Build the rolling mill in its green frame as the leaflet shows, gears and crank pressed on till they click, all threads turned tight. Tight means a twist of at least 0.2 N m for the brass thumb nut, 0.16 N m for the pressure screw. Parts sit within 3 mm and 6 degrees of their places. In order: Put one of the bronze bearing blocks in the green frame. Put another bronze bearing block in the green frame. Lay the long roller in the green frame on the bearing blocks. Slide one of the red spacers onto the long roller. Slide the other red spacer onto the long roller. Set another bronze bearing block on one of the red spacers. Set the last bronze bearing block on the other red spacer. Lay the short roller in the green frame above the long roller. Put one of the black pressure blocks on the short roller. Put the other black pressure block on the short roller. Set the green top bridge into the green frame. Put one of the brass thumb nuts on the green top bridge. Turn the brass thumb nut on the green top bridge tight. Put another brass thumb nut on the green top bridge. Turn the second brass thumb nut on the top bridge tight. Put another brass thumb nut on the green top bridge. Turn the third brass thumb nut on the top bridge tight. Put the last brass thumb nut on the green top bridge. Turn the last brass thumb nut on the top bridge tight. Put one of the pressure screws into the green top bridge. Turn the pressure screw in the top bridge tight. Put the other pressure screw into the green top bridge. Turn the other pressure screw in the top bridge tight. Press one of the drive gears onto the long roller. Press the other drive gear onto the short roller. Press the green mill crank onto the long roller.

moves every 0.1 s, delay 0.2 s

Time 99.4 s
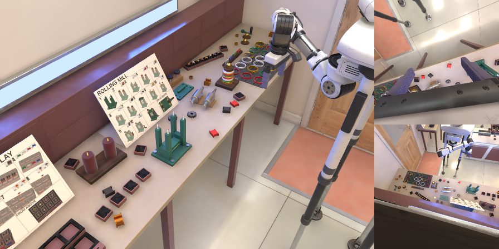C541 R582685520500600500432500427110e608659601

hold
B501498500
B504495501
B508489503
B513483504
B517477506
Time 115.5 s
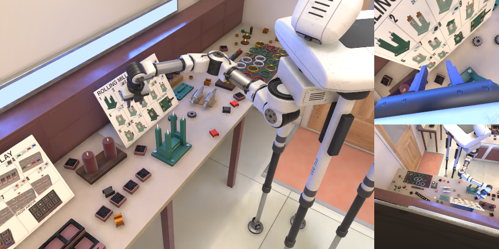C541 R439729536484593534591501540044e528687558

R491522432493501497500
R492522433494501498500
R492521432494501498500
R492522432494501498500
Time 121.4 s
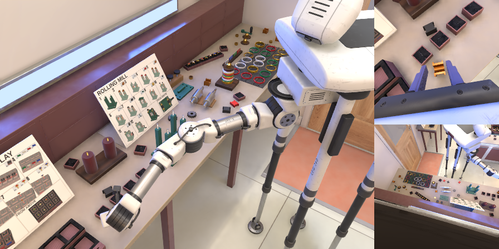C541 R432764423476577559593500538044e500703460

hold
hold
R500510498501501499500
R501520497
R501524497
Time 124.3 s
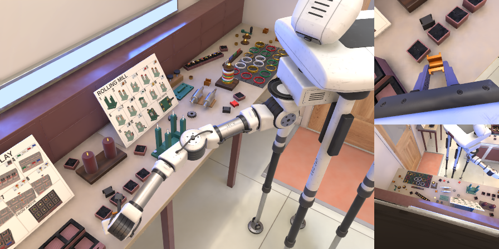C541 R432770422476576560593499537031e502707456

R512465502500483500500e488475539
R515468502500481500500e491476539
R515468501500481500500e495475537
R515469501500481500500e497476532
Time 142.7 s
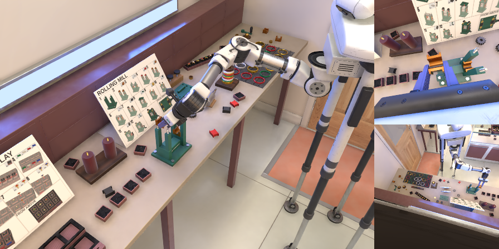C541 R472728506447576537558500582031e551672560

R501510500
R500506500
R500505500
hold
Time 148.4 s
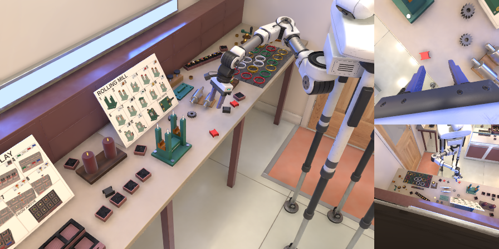C541 R531745563478597489450499586055e617679624

R495522562508476493500
R494521557508477494500
R494519551507480495500
R495515540506484496500
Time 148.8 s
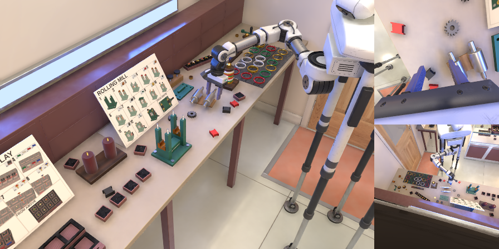C541 R531753590492599492423499564055e620683626

R496510528504489497500
R497505514
R499501505501498499500
hold
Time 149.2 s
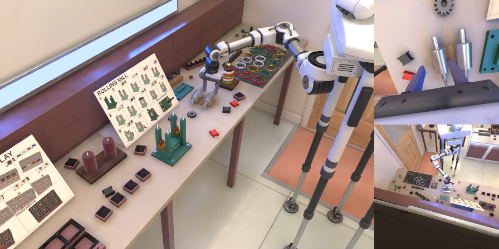C541 R529759607499600498410500544055e617686626

hold
hold
hold
hold
R499500499
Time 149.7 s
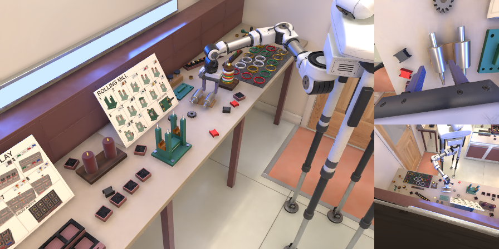C541 R529760608500600499409501542055e616686625

hold
hold
hold
R501509503501501501500
R501517505
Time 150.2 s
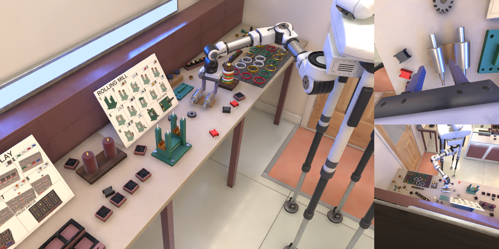C541 R529760608500600499409501542055e616686625

R501520504e502515502
R500519502e499514501
R500519501
R500518500
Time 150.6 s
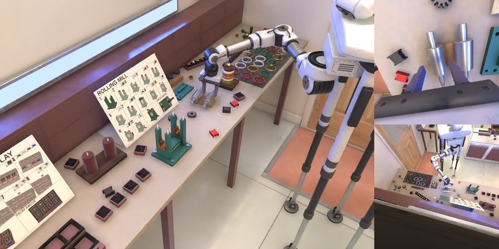C541 R529766609499600500410500543055e617689626

R500516500
R500515500
R500509500
hold
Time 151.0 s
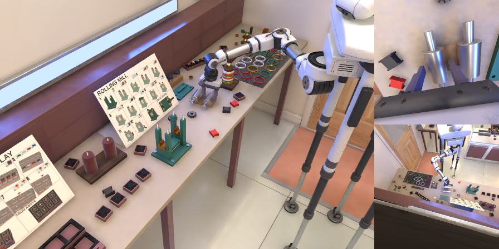C541 R529772609500600500410500543055e616693626

R500500500
hold
R500500500500500500460
R500500500500500500460
R500500500500500500460
hold
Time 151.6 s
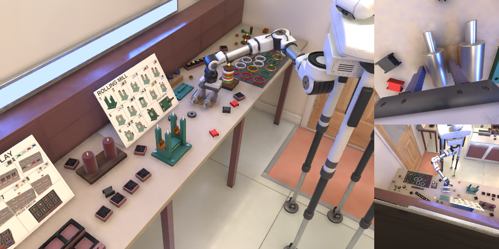C541 R529775609499600500410499543055e616694626

R500500500500500500460
R501500500500500500490
R500500500500500500490
R500500500500500499490
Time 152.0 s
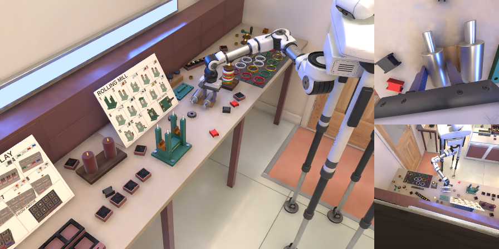C541 R529775609499600500410499543043e616694626

hold
R501500500500500500500
hold
hold
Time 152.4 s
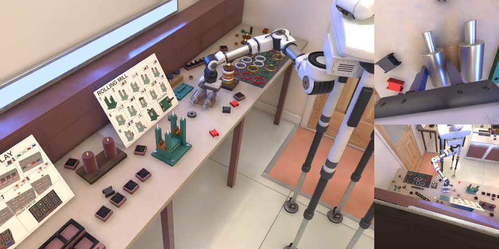C541 R529775609500600500410500543043e615694626

hold
hold
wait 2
R500487500
R500474499
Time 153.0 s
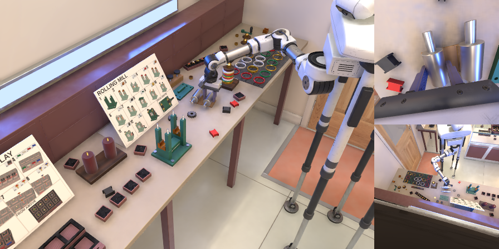C541 R529775609499600500410499543042e616694626

R497460497
R496450493500501500500
R490446483500502500500
R485445473500502500500
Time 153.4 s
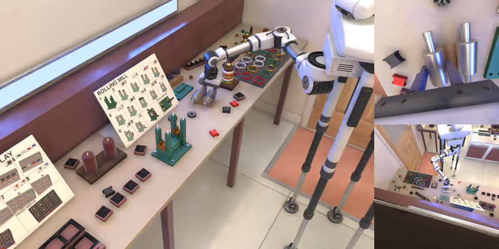C541 R529767609500600500410500543042e616690626

R482445467500502501500
R482444466500503501500
R481445465500503500500
R480447463500502500500
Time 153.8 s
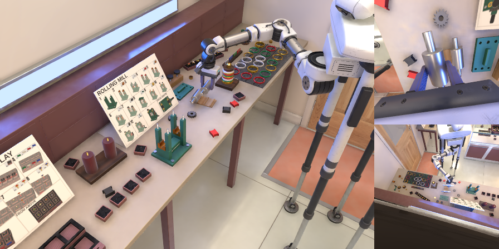C541 R524749601500600500411500545042e611679623

R478454458500502500500
R476462452500503500500
R473472447500503500500
R471480445500503500500
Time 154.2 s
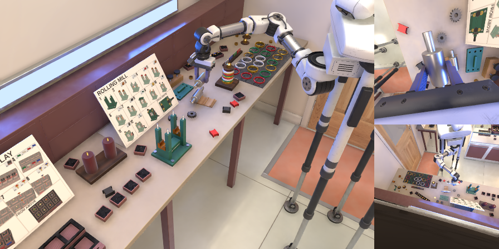C541 R515726584500600500413500549042e600669616

R470489443500503500500
R470494443
R471497443501502501500
R471497443500503501500
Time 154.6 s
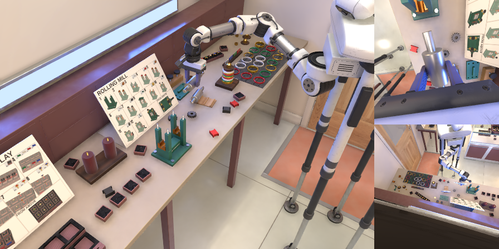C541 R503718562501600500415501553042e583665604

R470497442500503500500
R470498443500502500500
R472501446500502501500
R476505453500502501500
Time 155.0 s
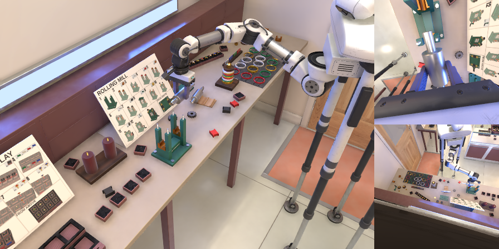C541 R490718538501600500417501556042e566666587

R484513468
R492518484
R497513497
R500503501
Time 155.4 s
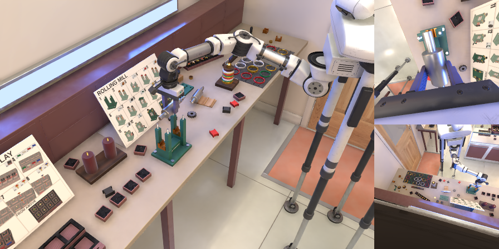C541 R481720520501600500418501558042e555670569

hold
hold
hold
hold
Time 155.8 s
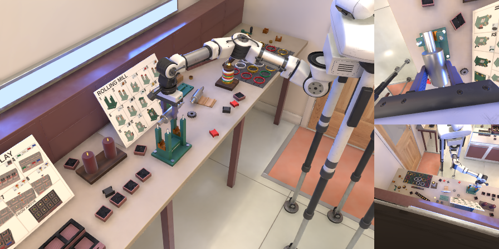C541 R479726518500600500419500558042e554672569

R501496501
R501496501500501500500
hold
hold
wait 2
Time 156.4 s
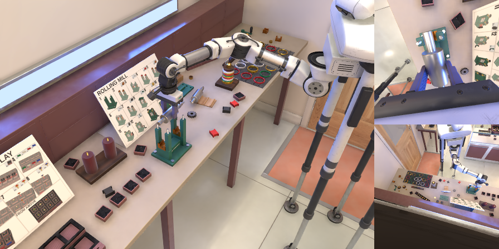C541 R479726518500600500419500559042e554672569

hold
R502508499
R504522498500499500500
R503536499
R501539500
R501536500
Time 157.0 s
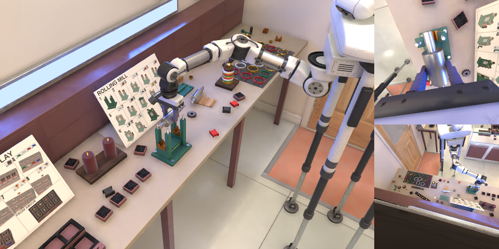C541 R480730518500600500419500558042e554674570

R501529500
R501520500
R501512500
R501506499
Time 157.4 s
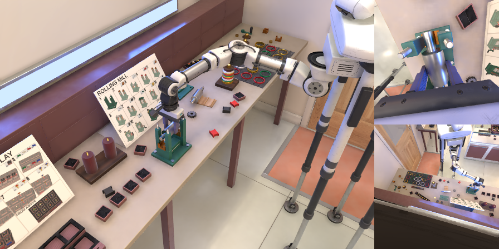C541 R480747518501600500419500558042e553681571

R500503500
R500500500
hold
hold
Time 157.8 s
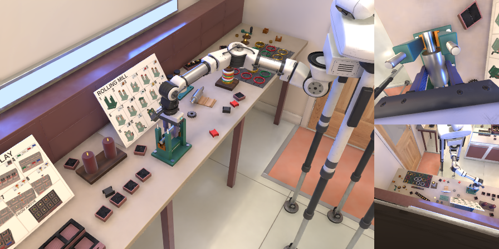C541 R480752518500600500419500558042e552684571

R501496500
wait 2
R500502500
R500508500500500501500
R501510500
R501507500
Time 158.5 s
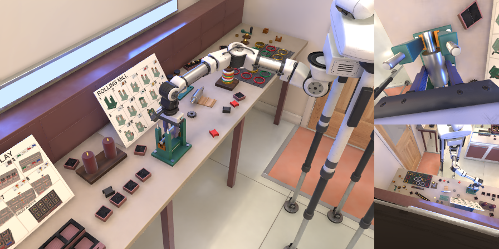C541 R480753518500600500419500558042e552685571

R500504500
R500502499
hold
hold
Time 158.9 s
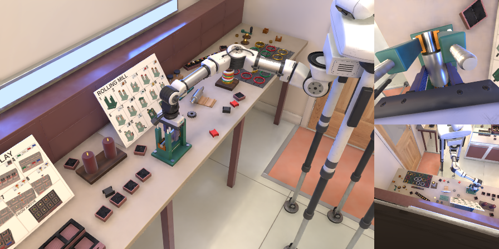C541 R480758518500600500419500558042e552687572

R501501500500500500512
hold
hold
hold
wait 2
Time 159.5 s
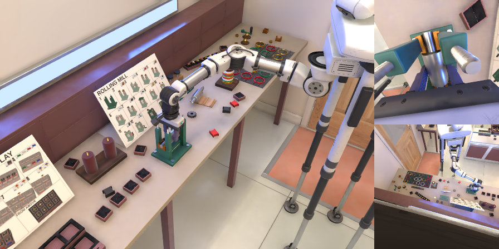C541 R480758518499600500419499558042e552687572

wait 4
R499501500
hold
hold
hold
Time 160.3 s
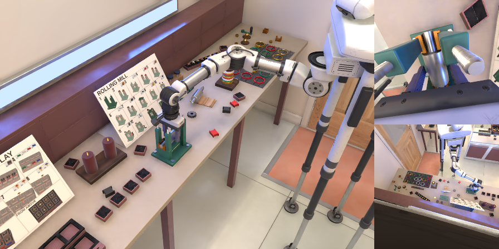C541 R480758518499600500419500558054e552687572

R500487500
R500473500
R500458500
R500450500
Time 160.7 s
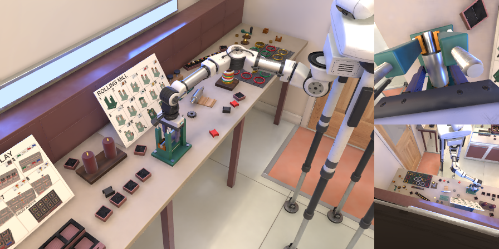C541 R480757517500600500419500558054e552687571

R500446500
R503446502501499499489
R514452507501495499500
R526460514500490499500
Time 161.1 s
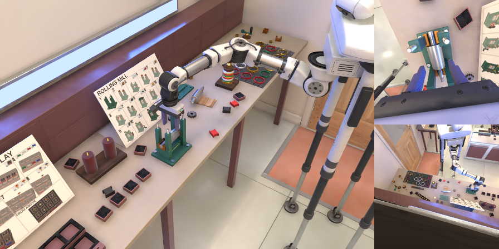C541 R480741518499600500419499558054e554677571

R537471521500485500500
R543480524500482500500
R547488525500482499500
R547495526499482499500
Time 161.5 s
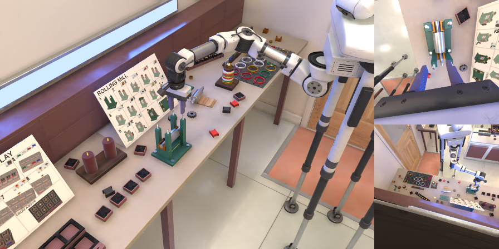C541 R490721522500600500412499547043e560668579

R545504525500481499500
R542513523500481499500
R535526518500481499500
R527538514500481499500
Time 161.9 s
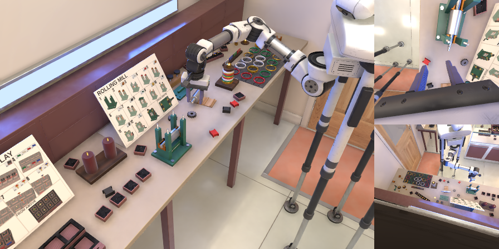C541 R509719532499600500403499523043e574665595

R521547512500481499500
R518550510499481500500
R518551509499482500500
R517551508500482500500
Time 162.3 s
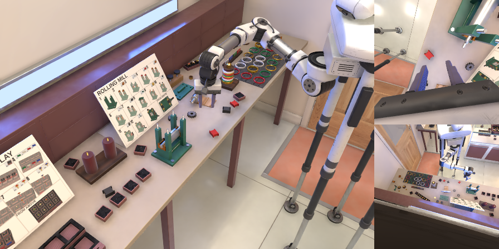C541 R521732539500600501400500496043e581672606

R516550508500482500500
R515546508500483500500
R512537507500487500500
R509526504500491500500
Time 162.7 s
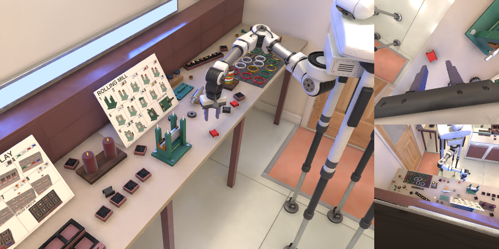C541 R528754542500600500405500470043e585683611

R505514502500495500500
hold
hold
hold
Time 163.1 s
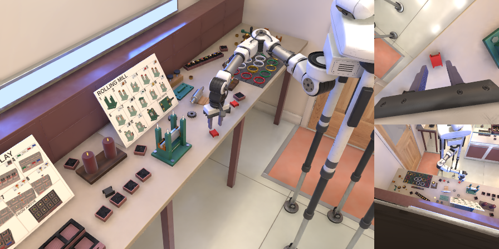C541 R531765544500600500410500457043e587689614

hold
R499508502
R499516504
R499521504
R499521503
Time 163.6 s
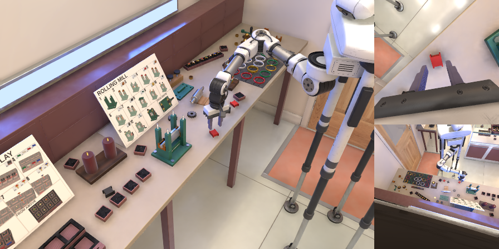C541 R531766545500600500410500457043e587689614

R500518502
R500515501
R500508500
R500503500
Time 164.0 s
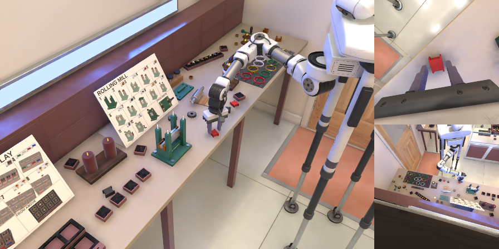C541 R531775546500600500410500457043e587693614

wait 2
R500500500500500499460
R500500500500500499460
R500500500500500500460
hold
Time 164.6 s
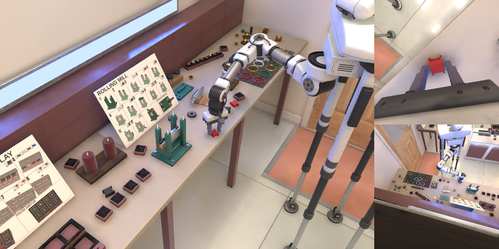C541 R531777546500600500410500457043e586694614

hold
R500500500500500500469
hold
hold
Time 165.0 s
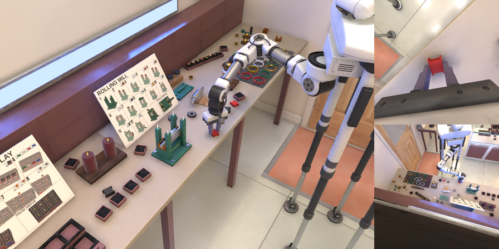C541 R531777546500600500410500457030e586695614

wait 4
R500488500
R500474500
R498463499500499500500
R496459498500498500500
R491455497500495500500
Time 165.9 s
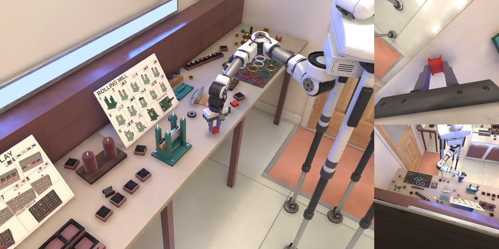C541 R531772546500600500410500457030e587692614

R486451495500492500500
R484449494500490499500
R483449493500490499500
R483450493500490500500
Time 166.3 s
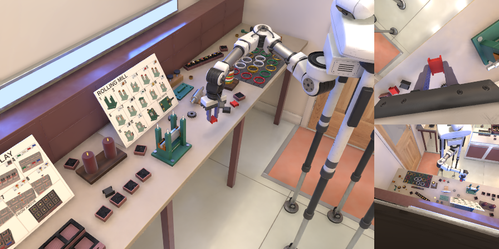C541 R527751544500600500414500449030e587682613

R481452493500489500500
R474459490500489500500
R465468486500489500500
R457482482501489500500
